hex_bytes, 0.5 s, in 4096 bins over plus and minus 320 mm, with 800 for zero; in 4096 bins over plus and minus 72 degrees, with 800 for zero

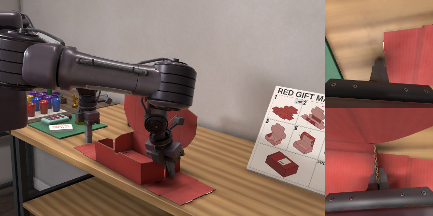R 40 525 1159, 23 92 31, 79 1 -61, 2. L -266 531 1452, 0 100 -1, 54 -1 -84, 0. Base. Camera 543, 1 26 96, 100 -3 0

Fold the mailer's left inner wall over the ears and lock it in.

800800800800800800FF27FC8237FC7FF8FE7E8FFF800800800
